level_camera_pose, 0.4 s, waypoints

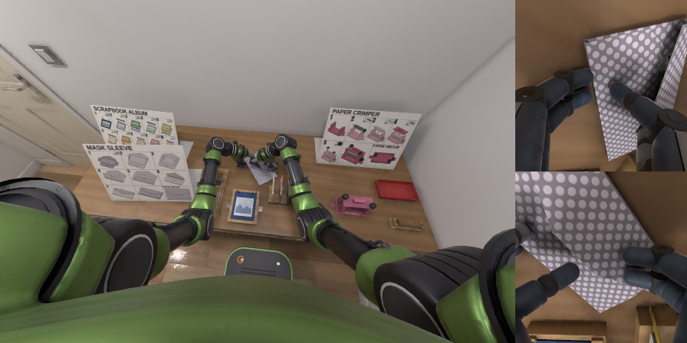R 32 795 477, -8 100 1, 99 8 -11, 38, tips 0 -28 130, 12 26 131, -12 28 131. L -55 804 514, 31 95 8, 92 -32 24, 16, tips 0 17 146, 12 -16 147, -12 -16 147. Base. Head 6 60. Camera 826, 0 87 50, 100 0 0
R508699369492600501599508489038t500500500i500500500m500500500 L486701378531595508592468524016t500500500i500500500m500500500 B500500500 E500500

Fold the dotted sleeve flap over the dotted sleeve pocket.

R508701369503600500599497488038m500499499 L486702378530595508592469524001t500495498i500508498m500500501
